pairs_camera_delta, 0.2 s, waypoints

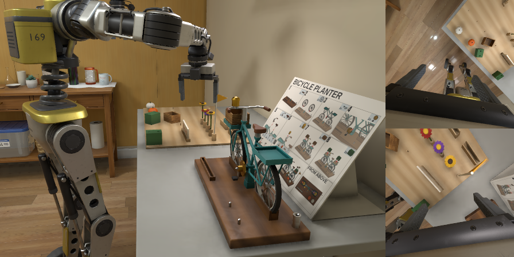R 21 -109 1080, 3 91 41, 95 10 -28, 110. L -341 -425 1406, -1 95 30, 65 24 -72, 110. Base. Camera 404, 1 -95 -30

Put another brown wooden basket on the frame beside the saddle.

R: position x=-22 y=-2 z=+49 rotation rx=+1.4 ry=+5.9 rz=+1.3 | L: position x=+0 y=+0 z=+0 | base forward=+0 left=+0 turn_left=+0.0
